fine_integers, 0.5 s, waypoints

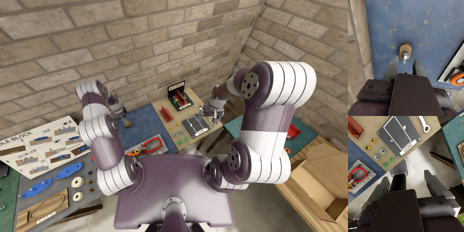R 357 -209 286, 0 0 -100, 0 -100 0, 94. L 478 374 101, -1 0 -100, -88 -48 2, 41. Base. Camera 12 0 879, 53 -1 -85, -2 -100 0
35700,-20852,28647,-31411,-14,14,9400,47769,37398,10062,26939,-15938,-163,4051,0,0,0

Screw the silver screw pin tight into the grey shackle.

35672,-20864,28639,-31406,-13,10,9400,47970,37792,6824,26982,-15962,-125,4051,1,-15,-6
